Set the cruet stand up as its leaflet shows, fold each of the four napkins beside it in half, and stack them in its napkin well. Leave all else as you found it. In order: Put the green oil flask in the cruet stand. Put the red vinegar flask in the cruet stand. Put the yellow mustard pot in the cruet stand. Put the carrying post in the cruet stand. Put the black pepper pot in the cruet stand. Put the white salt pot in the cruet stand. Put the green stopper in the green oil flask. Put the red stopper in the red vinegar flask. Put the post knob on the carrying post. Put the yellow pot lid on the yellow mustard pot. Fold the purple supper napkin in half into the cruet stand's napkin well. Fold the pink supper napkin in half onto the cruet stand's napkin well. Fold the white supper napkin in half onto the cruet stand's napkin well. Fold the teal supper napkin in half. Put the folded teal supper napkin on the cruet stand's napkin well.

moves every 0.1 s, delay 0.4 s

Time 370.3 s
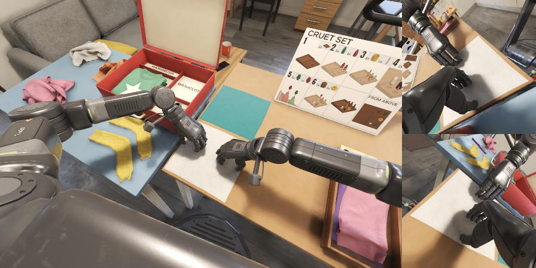C557 R525647315503600498413504549044t515517625i521577625m504577625r487577622l472579609e611583266 L489647336497600501413497550045t515483624i521424626m504423625r487423622l472421610e404583315 E520554

R499501500 L502501498
R497501501m500501500 L503500498
R496501502 L504500497
R495501502i500504501 L506501496i500496500
R495500502 L507501496
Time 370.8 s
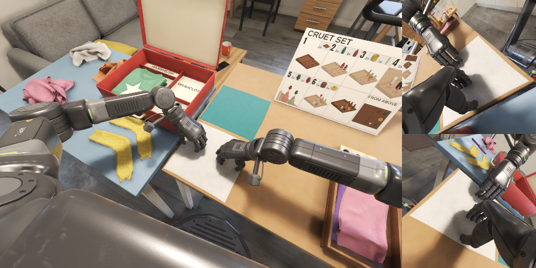C557 R525647316503600498413503549044t515517625i521576625m504576625r487577622l472579609e611583267 L489648336498600501413497550044t515483624i521424625m504423625r487423622l472421610e405583315 E520554

R495500503i500506501m499502501 L507500496m500499501
R495501503i500507501m500501501 L507500495i500493501m500498501
R495501503i500508501 L506500496
R495501502i500508500 L505501496i500495501m500497501
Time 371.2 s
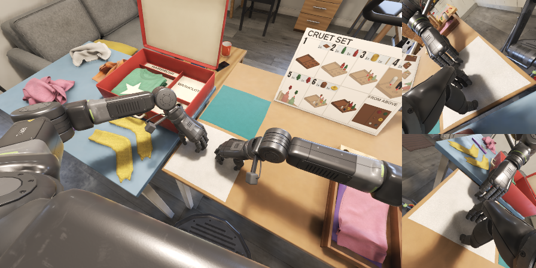C557 R524647317503600498413503549042t515517625i521573625m504576625r487577622l472579609e610583268 L490648336498600501413497550043t515483624i521427625m504424625r487423622l472421610e405584315 E520554

R496501501i500509500 L504501497i500495501
R497500501m500502500 L504501497m500497501
Li500493501
Lm500496501
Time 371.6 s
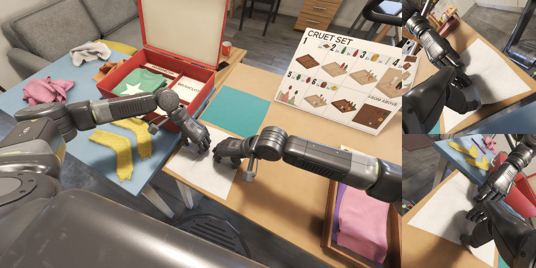C557 R522647318503600498413503549042t515517625i521574625m504576625r487577622l472579609e608584269 L492648334498600501413497550044t515483624i521424625m504425625r487423622l472421610e406584316 E520554

Ri501501500
Rm500502501 Li500492500
Ri500500501 L501500498
R501497498i500499501 L500498498m499496500
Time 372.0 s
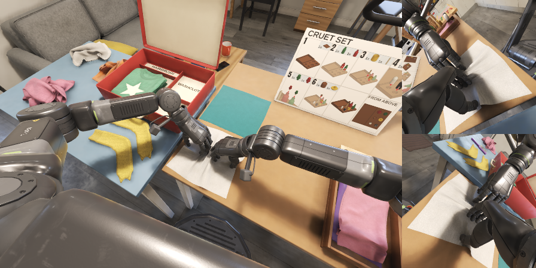C557 R520647319503600498413503549046t515517625i521580625m504576625r487577622l472579609e607584270 L493647334498600501413497550043t515483624i521425625m504424625r487423622l472421610e407585316 E520554

R503493498m499503500 L499494499
R505490499i500497500 L498490502
R507488500i500497499m500500499 L498488505i500503500m500501500
R511489502m500499500 L498489510501500501500i500505500m501502500
R514490505m500498500 L499490514i500505500m501503500
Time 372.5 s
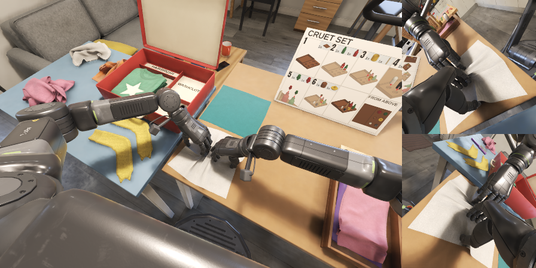C557 R521647318503600498413503549047t515517625i521580626m504577626r487577622l472579609e607584270 L493647333498600501413497550048t515483624i521418625m504421626r487423622l472421610e407585316 E520554

R516492508m500499500 L500491516i500503500
R515493509 L501493517
R513495510 L503495517i500501500
R512497512 L506497516
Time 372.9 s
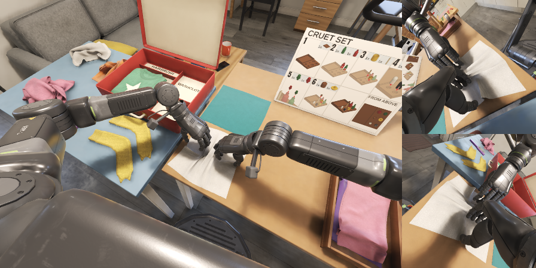C557 R524643319503600498413504549045t515517625i521577625m504578625r487577622l472579609e609581269 L492643337497600502413496550047t515483624i521421625m504422626r487423622l472421610e407583316 E520554

R512499515 L508499516500500501500
R510499516 L509499516
R509500516 L509500516
R509500515 L509501515
